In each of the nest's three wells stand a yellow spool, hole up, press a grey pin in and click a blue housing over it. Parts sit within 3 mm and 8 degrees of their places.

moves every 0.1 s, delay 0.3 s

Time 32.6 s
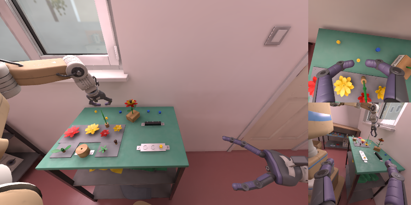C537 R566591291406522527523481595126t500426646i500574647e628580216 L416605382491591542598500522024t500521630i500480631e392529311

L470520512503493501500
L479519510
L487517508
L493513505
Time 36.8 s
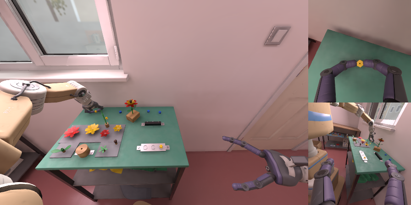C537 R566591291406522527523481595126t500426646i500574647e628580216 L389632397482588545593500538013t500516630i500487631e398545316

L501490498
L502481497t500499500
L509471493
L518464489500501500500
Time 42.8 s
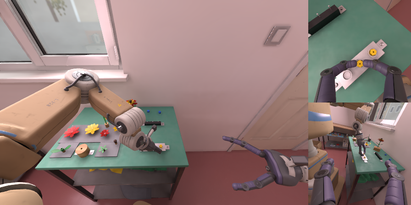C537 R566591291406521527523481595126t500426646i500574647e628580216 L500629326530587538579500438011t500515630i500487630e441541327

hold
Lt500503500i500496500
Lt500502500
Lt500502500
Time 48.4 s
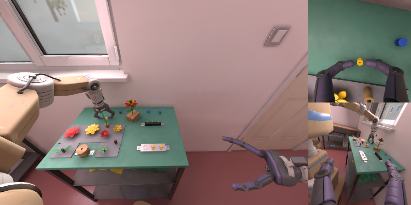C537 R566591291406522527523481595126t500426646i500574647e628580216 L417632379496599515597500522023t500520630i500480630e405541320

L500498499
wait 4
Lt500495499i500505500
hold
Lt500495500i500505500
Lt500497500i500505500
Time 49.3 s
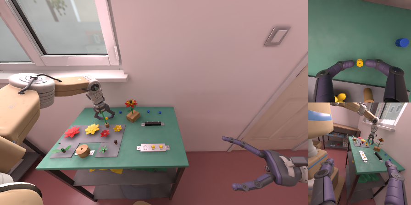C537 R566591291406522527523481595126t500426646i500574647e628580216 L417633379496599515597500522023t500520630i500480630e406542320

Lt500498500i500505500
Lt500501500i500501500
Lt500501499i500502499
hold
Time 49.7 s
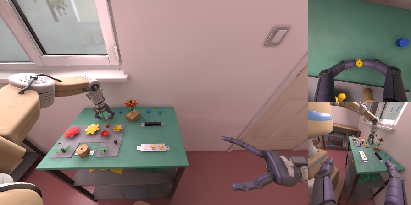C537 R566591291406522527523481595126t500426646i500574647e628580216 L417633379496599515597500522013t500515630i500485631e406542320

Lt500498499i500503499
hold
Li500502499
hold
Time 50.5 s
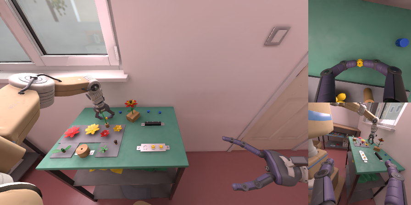C537 R566591291406522527523481595126t500426646i500574647e628580216 L417633379496599515597500522011t500515630i500487631e406542320

L512457494e501475498
L520452491500503500500
L526455489500505500500
L533460487499506500500e512476500
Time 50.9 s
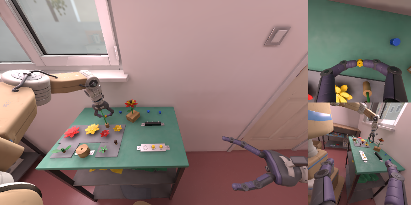C537 R566591291406522527523481595126t500426646i500574647e628580216 L418625379497599516597500522011t500515630i500487631e404538319

L538465484499507500500e515475500
L542475478499509500500e514480500
L543488474500511500500e512485500
L542501470500513500500e512491502
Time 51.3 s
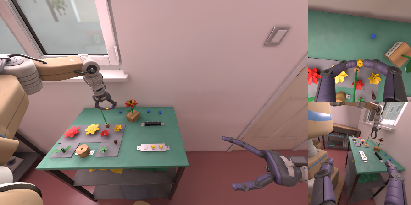C537 R566591291406522527523481595126t500426646i500574647e628580216 L428607375498599516599499516011t500515630i500487631e405526318

L541512468499515500500
L539518467499515499500
L538520467499514499500
L536519465499514499500
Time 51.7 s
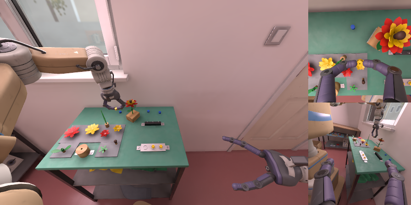C537 R566591291406522527523481595126t500426646i500574647e628580216 L447601365500599517600500500011t500515630i500487631e409519317

L536517462500515499500
L534512460500515499500
L532509458499514500500
L530508457499515500500e528500505
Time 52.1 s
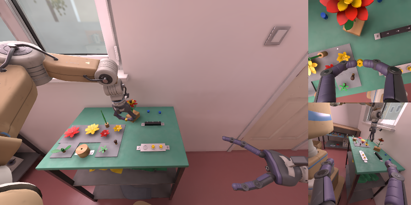C537 R566591291406522527523481595126t500426646i500574647e628580216 L463609351503599516598500479011t500515630i500487631e415521320

L528508460500515499500e528500504
L524510465500513499500
L518513473499509499500
L511517483e514518505
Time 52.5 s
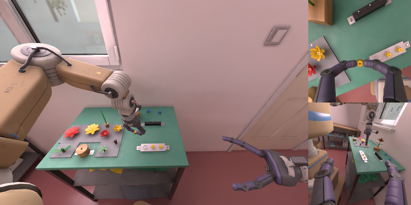C537 R566591291406522527523481595126t500426646i500574647e628580216 L478614333506599515591501458011t500515630i500487631e425522323

L505519492500501500500
L501516497
L500510499
L499504500
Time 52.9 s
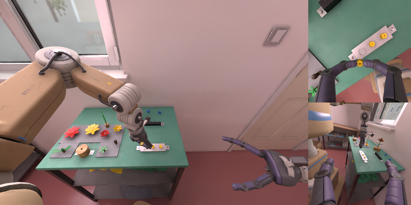C537 R566591291406521527523481595126t500426646i500574647e628580216 L486621322509599513584500446011t500515630i500487631e435526325

hold
hold
hold
hold
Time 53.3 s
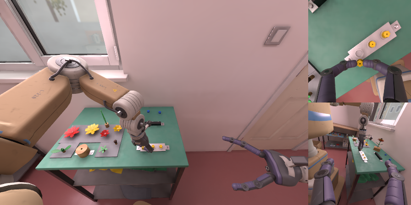C537 R566591291406521527523481595126t500426646i500574647e628580216 L487626321509599513584500445011t500515630i500487631e437530326

hold
L498499500
hold
hold
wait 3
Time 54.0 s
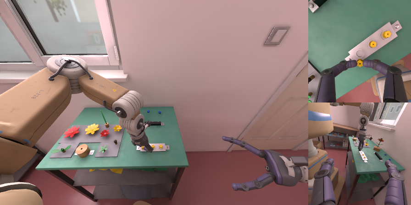C537 R566591291406521527523481595126t500426646i500574647e628580216 L486626321509599513584500446011t500515630i500487631e436530326

hold
L502502504
L505505508
L505507508499501500500
L503508506
L501507503
L500504500
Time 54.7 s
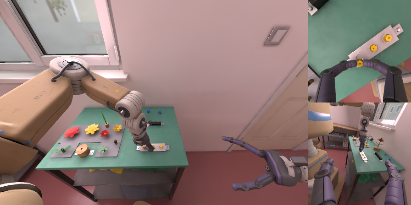C537 R566591291406521527523481595126t500426646i500574647e628580216 L488628324508599513584500445011t500515630i500487631e437531326

hold
hold
hold
Lt500499500
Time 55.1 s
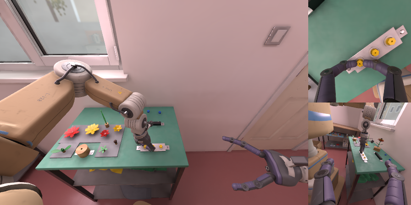C537 R566591291406521527523481595126t500426646i500574647e628580216 L489630325509599512583500445011t500515630i500487630e438534326

L499498499t500499500i500501500
Lt500501500i500499500
Lt500503500i500497500
Lt500505500i500495500
hold
Lt500502500i500496500
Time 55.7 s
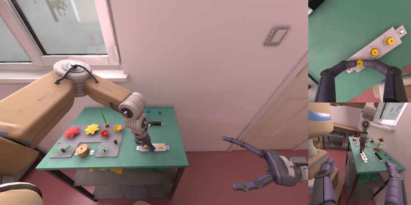C537 R566591291406521527523481595126t500426646i500574647e628580216 L489630325509599512583500445012t500515630i500487631e438534326

hold
hold
hold
L499492500t500495500i500504500
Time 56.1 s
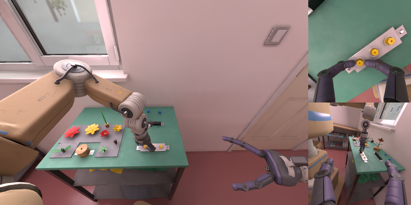C537 R566591291406521527523481595126t500426646i500574647e628580216 L489630325509599513583500445022t500520630i500481631e438534326

L498483502t500497499i500502499
L498474512500499500500t500496500i500504500
L499471525499497500500t500499499i500502499
L499478538497494501500t500499501i500502501
L499487547496492502500t500501500i500502500
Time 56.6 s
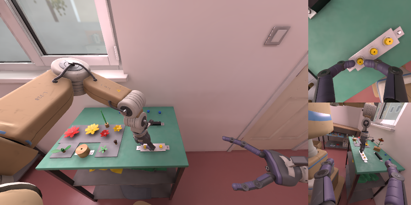C537 R566591291406521527523481595126t500426646i500574647e628580216 L489627325509599513583500445017t500517630i500483630e437531326

L499494550496491503500i500500501
L499498548496492503500t500499500i500502499
L499500544497493502500i500500501
L500502537498494501500i500500501
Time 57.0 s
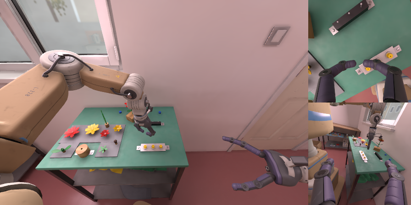C537 R566591291406521528524481595126t500426646i500574647e628580216 L489618341506599509588499452014t500516630i500485631e436527325

L500506528499496501500i500499500
L500510518
L500510510
L499508504
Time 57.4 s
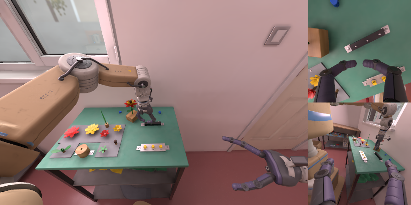C537 R566591291406522528523481595126t500426646i500574647e628580216 L489618359502600503592499461013t500515630i500486631e447530325

L499503501
hold
hold
hold
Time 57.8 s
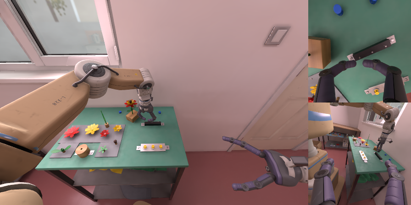C537 R566591291406521527523481595126t500426646i500574647e628580216 L489623365502600503593500463013t500515630i500485630e453534324

hold
hold
L498499498
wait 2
L499499498
hold
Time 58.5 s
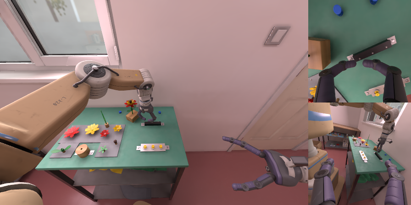C537 R566591291406521527523481595126t500426646i500574647e628580216 L489623365502600503593500463013t500515630i500485630e453534324

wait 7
L499501500
L499503501
L499504500501499500500
L498504499
L498503499
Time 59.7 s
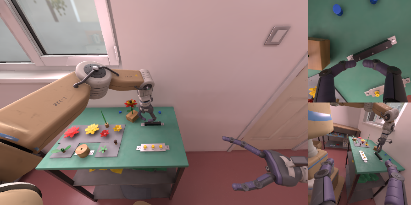C537 R566591291406521527523481595126t500426646i500574647e628580216 L489624365502600503593500463013t500515630i500485630e453534324

L499503499
hold
hold
hold
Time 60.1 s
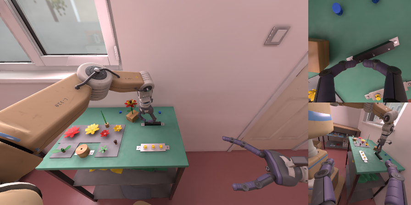C537 R566591291406521527523481595126t500426646i500574647e628580216 L489626366501600504593500463013t500515630i500485630e453536324

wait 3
Lt500495500i500505500
hold
hold
Lt500497500i500505500
Lt500497500i500505500
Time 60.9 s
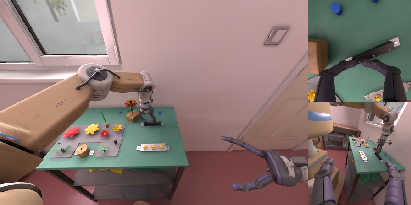C537 R566591291406521527523481595126t500426646i500574647e628580216 L489626366501600504593500463009t500513630i500487630e454536324

Lt500497500i500505500
Lt500496500i500504500
Lt500500499i500502499
Lt500498498i500505497
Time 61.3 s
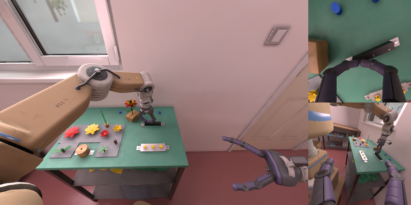C537 R566591291406521527523481595126t500426646i500574647e628580216 L489626366501600504593500463000t500508630i500492631e454536324

hold
Lt500497498i500505497
hold
hold
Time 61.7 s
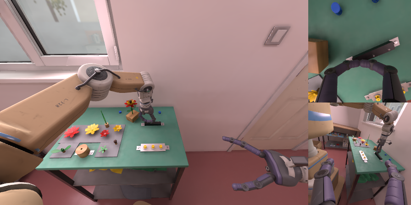C537 R566591291406521527523481595126t500426646i500574647e628580216 L489626366501600504593500463000t500508630i500494630e454536324

L498498498
L498496498
L498494499
L498493499
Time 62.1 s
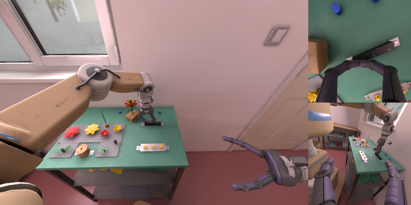C537 R566591291406521527523481595126t500426646i500574647e628580216 L489626366501600504593500463000t500508630i500494630e454536324

L499491499
L499491498
L499494498
hold
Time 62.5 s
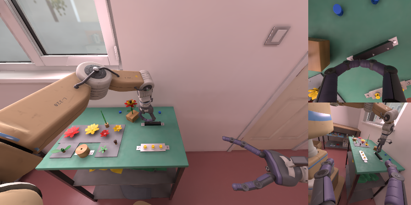C537 R566591291406521527523481595126t500426646i500574647e628580216 L489624366501600504593500463000t500508630i500494630e453535324

hold
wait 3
L501494494
L504490487499501500500
L508490476499505500500
